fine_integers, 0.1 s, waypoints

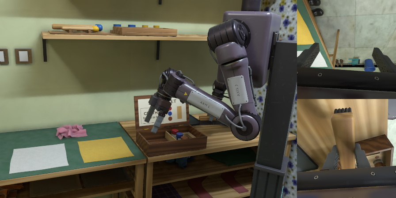R 274 -342 129, 20 15 -97, -63 78 -1, 31. L 333 242 254, 28 27 -92, -69 72 0, 110. Base. Camera -199 1181 662, 49 -83 -27, -86 -51 4
27385,-34171,12877,-9653,27359,1100,3130,33331,24231,25384,-10346,25687,2051,11000,0,0,0

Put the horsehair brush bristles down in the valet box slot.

29112,-30028,12930,-3890,28638,443,2644,33338,24250,25389,-10250,25736,2035,11000,13,-89,-4
